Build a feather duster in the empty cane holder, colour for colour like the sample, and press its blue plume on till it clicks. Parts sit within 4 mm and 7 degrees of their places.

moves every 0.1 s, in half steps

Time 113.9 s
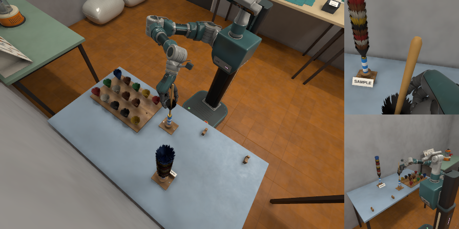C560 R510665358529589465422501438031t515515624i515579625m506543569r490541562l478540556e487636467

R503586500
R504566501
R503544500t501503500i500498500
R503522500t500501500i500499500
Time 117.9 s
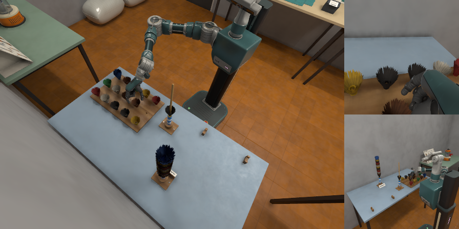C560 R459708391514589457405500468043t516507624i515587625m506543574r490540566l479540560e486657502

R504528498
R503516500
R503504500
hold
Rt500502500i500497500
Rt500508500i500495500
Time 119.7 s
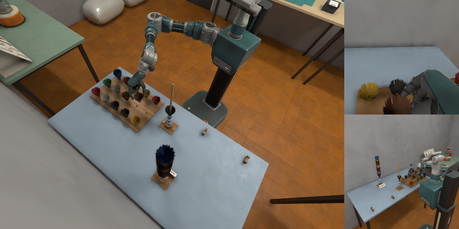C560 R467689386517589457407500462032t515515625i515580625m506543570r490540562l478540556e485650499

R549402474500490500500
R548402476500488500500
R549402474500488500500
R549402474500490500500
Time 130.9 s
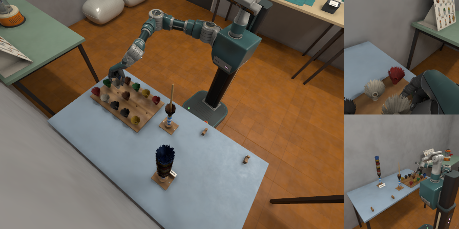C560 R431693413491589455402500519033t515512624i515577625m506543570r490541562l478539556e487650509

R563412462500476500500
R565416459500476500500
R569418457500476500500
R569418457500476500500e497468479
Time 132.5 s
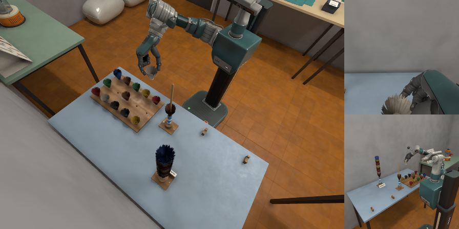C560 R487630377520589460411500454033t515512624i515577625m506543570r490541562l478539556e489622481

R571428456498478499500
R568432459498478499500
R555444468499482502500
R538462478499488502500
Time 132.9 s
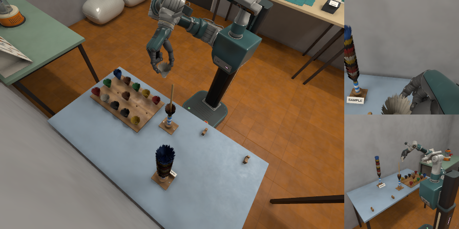C560 R501615368527589463420500441033t515512624i515577625m506543570r490541562l478539556e493614470

R521480489
hold
R503498500
hold
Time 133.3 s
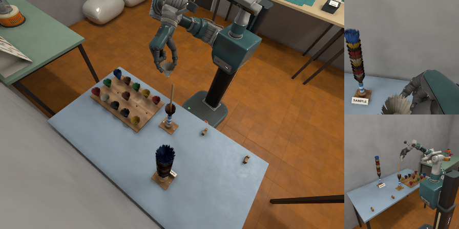C560 R504612366528589464422500438033t515512624i515577625m506543570r490541562l478539556e494613468

R505500497
R519506482
R532510464501500498500
R534510461
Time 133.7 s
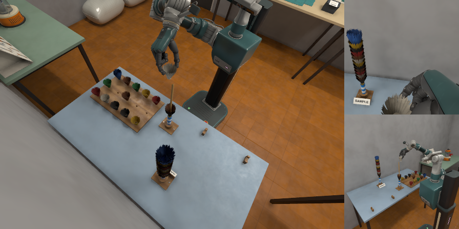C560 R506612363528589464422500438033t515512624i515577625m506543570r490541562l478539556e495613464

R529508470
R516508485
R505508494
R501508498
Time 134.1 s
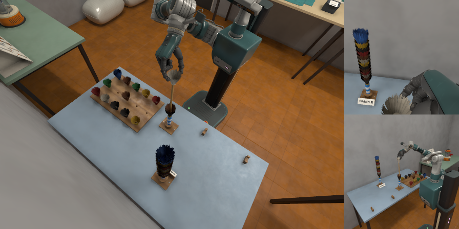C560 R510615358529589464422501438033t515512624i515577625m506543570r490541562l478539556e496613461

R501508498
R503508500
R503512500
R504528501
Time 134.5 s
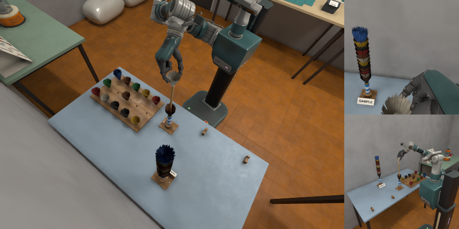C560 R510617358529589464422500438033t515512624i515577625m506543570r490541562l478539556e496614461

R503548500
R503572500
R503590500
R503600500e479542518
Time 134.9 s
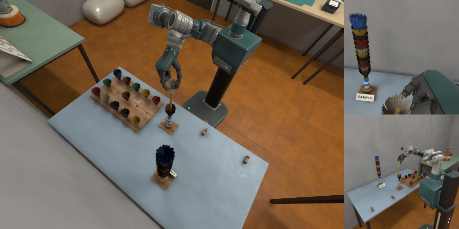C560 R510631358529589464422500438033t515512624i515577625m506543570r490541562l478539556e492620464

R503602500
R504602501
R503602500
R503598500
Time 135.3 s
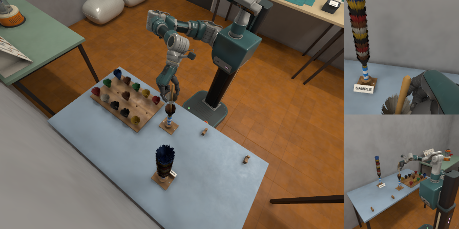C560 R510650358529589464422500438033t515512624i515577625m506543570r490541562l478539556e488630467

R503588500
R504568501
R503546500t501503500
R503522500t500501500i500499500
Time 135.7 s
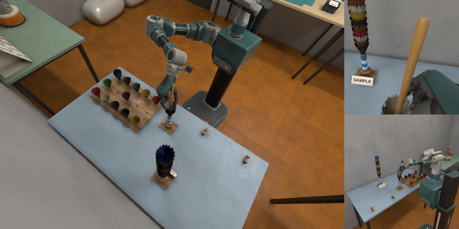C560 R510668358529589464422500438033t515512624i515577625m506543570r490541562l478539556e486637468

Rt500499500i500501500
Rt500498500i500501500
Rt500498500i500502500
Rt500497500i500503500
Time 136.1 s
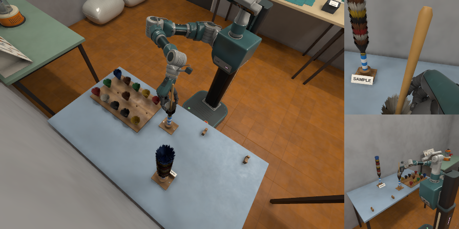C560 R510669358529589464422501438035t515511624i515578625m506543570r490541562l478539556e486638468

Rt500495500i500507500m500500501r500500501l500500501
Rt500497500i500507500m500500502r500500502l500500502
Rm500500503
Rm500500503r500500502l501500502
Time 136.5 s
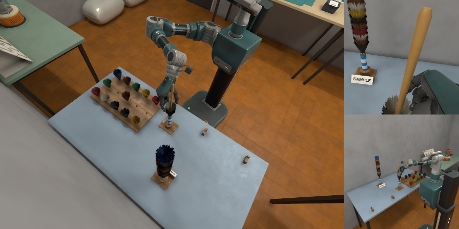C560 R510669358529589464422501438043t515507624i515586625m506543572r490541564l478539558e486638468

Rr500500502
hold
Rr500499501
hold
Rm500500501
hold
hold
R502500501
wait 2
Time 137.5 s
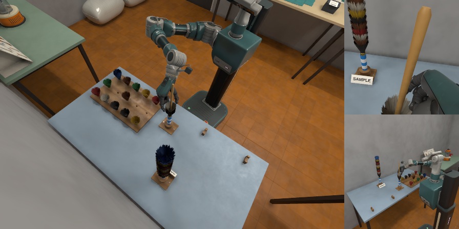C560 R510669358529589464422501438043t515507624i515586625m506543575r490540566l479539559e486638468

hold
R490494518i500501500
R475494537502502501500
R460512561500510500500
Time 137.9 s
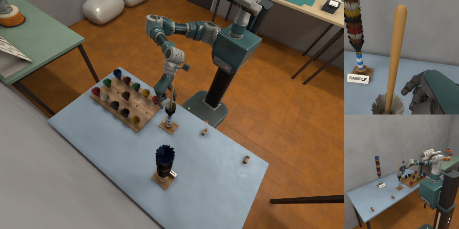C560 R506668363528589464421500439043t515507624i515587625m506543575r490540566l479539559e485638472

R454540574500516500500
R453562581500520500500
R460572579500520500500e497534582
R465580576502520501500e501534578
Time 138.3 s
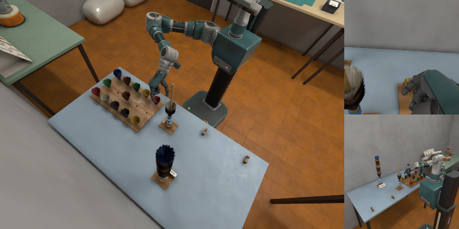C560 R496681380523589460413500451043t515507624i515587625m506543575r490540566l479539559e484644489

R468584573502520501500e505534573
R472588568500522500500
R479586564500520500500
R485574551500516500500
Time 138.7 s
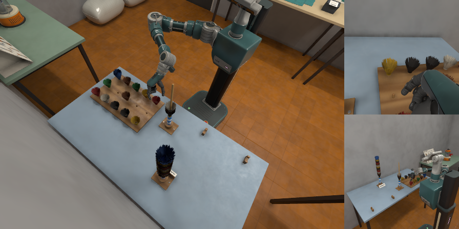C560 R490699394517589457407500464043t515507624i515587625m506543575r490540566l479539559e485652503

R491556537502512501500
R497530519502508501500
R500510506
hold
hold
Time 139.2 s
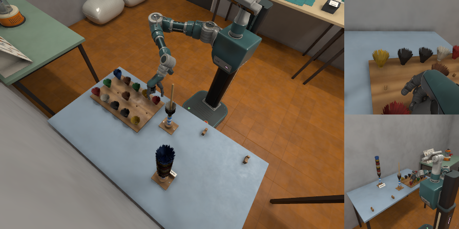C560 R489705397514589457405500469043t515507624i515587625m506543575r490540566l479539559e486655506

R506512500
R506524500
R506530500
R503526500
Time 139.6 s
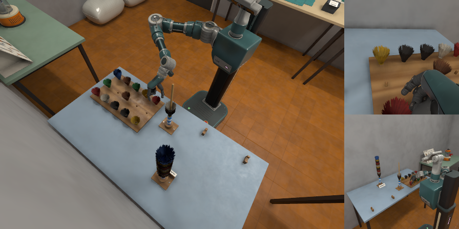C560 R490709397514589457405500469043t515507624i515587625m506543575r490540566l479539559e486657506

R503518500
R503506500
hold
Rt500503500i500496500
Rt500506500i500494500
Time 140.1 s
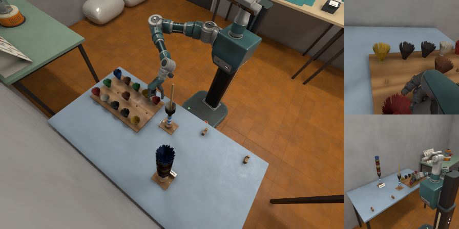C560 R490712397514589457405500468043t515507624i515587625m506543575r490540566l479539559e486658506

Ri500494500
Rt500505500i500494500
hold
Rt500503500i500497500
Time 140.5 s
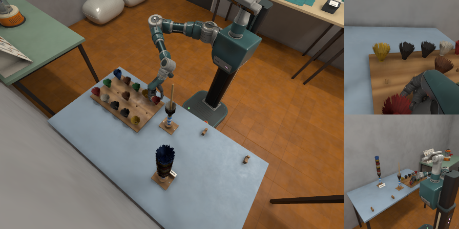C560 R490712397514589457405500469033t515513624i515579625m506543575r490540566l479539559e486658506

Ri500497500m500500499
Rm500500497r500500498l500500499
R503496500t500503500i500496500r500500497l500500498
R503476500t500504500m500500497l500500497
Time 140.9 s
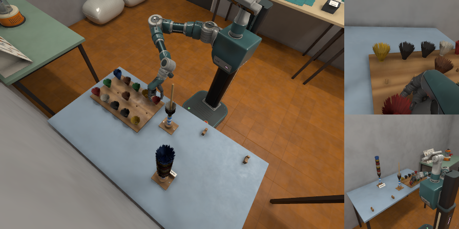C560 R490712397514589457405500469033t515513624i515578625m506543572r490540564l478539558e486658506

R503452497500498500500r500501498
R508424488500494500500m500500498e497468500
R514406478500492500500
R518394470500490500500
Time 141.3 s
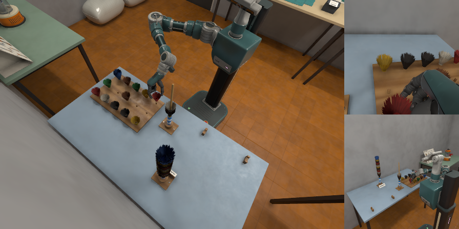C560 R491697395516589457406500465032t515513624i515578625m506543570r490541562l478539556e486652505

R518392468500488500500e496454475
R516390469500488500500e498448472
R518390468500488500500
R518392468500488500500
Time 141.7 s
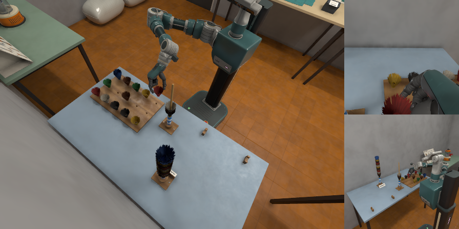C560 R494678389519589459409500459032t515514624i515578625m506543569r490541562l478539556e485642498

R518390465500488500500
R518390465500488500500
R520390465500488500500
R520392465499490502500
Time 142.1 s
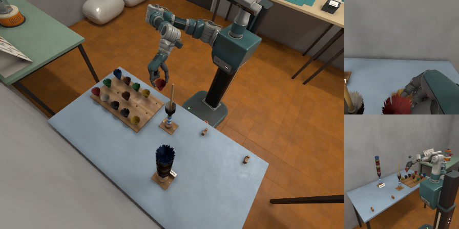C560 R497652381523589461414501450032t515514624i515578625m506543569r490541562l478539556e486632489

R519394463499490502500
R519394463500488500500e517448451
R520394462500488500500e521446449
R520396462499490502500e525448447
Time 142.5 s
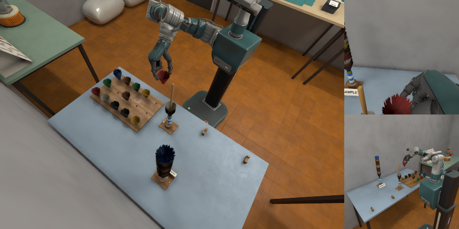C560 R501629373526589463418500443032t515514624i515578625m506543569r490541562l478539556e489621478

R520404462499490502500
R516424469500492500500
R514446478500494500500
R508472488
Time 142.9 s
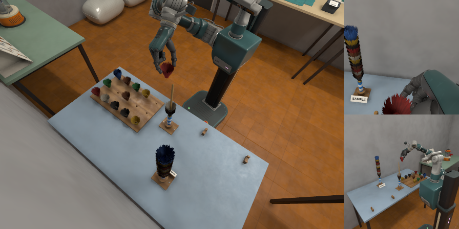C560 R504613366528589465422500438032t515514624i515578625m506543569r490541562l478539556e494613469

hold
hold
hold
R520502480501500498500
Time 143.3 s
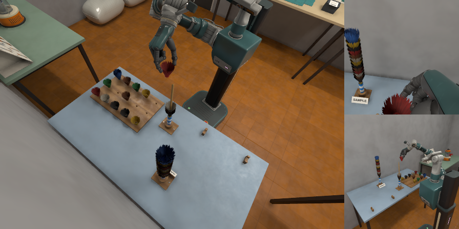C560 R504612366528589464422500438032t515514624i515578625m506543569r490541562l478539556e495613468

R533506462
R537508458501500498500
R529506470501500498500
R516506485
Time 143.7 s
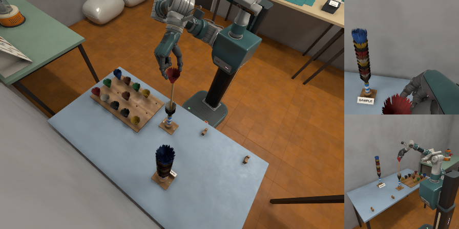C560 R510613359530589466422502438032t515514624i515578625m506543569r490541562l478539556e497611461

R505506494
R500508497
R501508498
R503510500
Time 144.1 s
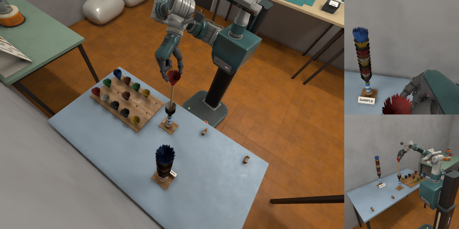C560 R510615358530589466422502438032t515514624i515578625m506543569r490541562l478539556e497612461

R504514501
R503532500
R503554500
R503582500
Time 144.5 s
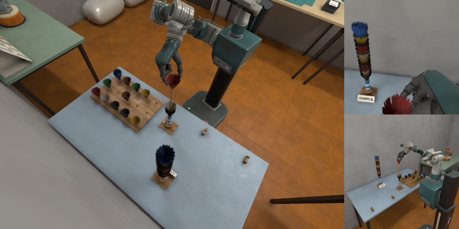C560 R510622358530589466422502438032t515514624i515578625m506543569r490541562l478539556e495615462

R503602500
R503614500
R503614500
R503610500e481546515
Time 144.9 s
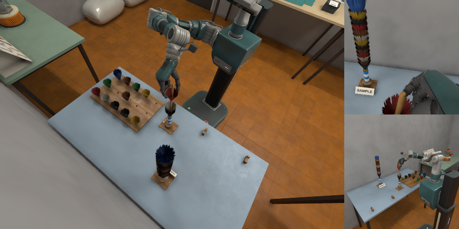C560 R510645358530589466422502438032t515514624i515578625m506543569r490541562l478539556e490626465

R503602500
R504580501
R504556501t500503500
R503526500t500501500i500499500
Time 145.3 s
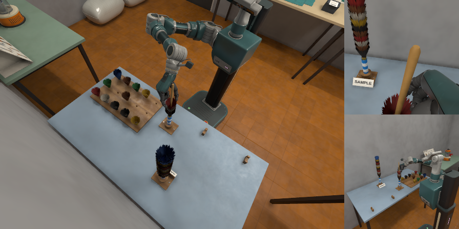C560 R510661358530589466422502438032t515514624i515578625m506543569r490541562l478539556e487634467

Rt500499500i500501500
Rt500499500i500502500
Rt500498500i500502500
Rt500497500i500502500
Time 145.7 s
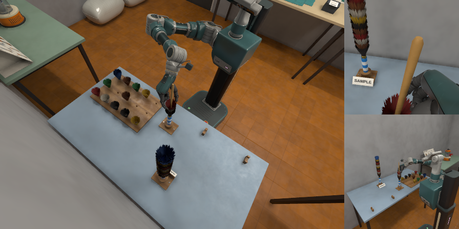C560 R510663358530589466422502438035t515512624i515581625m506543569r490541562l478539556e487634467

Rt500494500i500506500m500500501r500500501l500500501
Rt500496500m500500503r500500502l500500502
Rm500500504
Rr500500502l501500502
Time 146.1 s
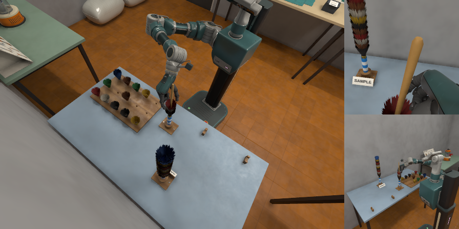C560 R510663358530589466422502438043t515507624i515586625m506543573r490541564l478539558e487634467

hold
Rr500500501
Rm500500501r500499501l500500501
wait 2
R490494518t500499500i500501500
R474490536500504500500
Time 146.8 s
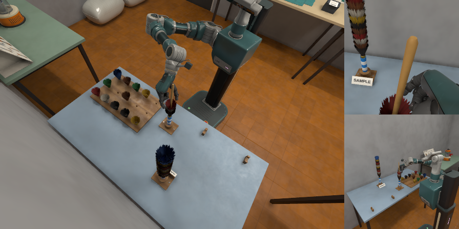C560 R508662360530589466422502438043t515507624i515587625m506543574r490540566l478539560e487634468

R451504553500516500500
R436524561500526500500
R426542563500532500500
R423548563500534500500
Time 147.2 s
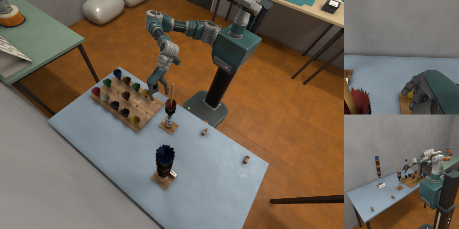C560 R496667371524589461413502451044t515506624i515587625m506543574r490540566l478539560e485637481

R422550559502536501500
R421552556500536503500
R421554553500536503500e500520548
R423556552500536500500
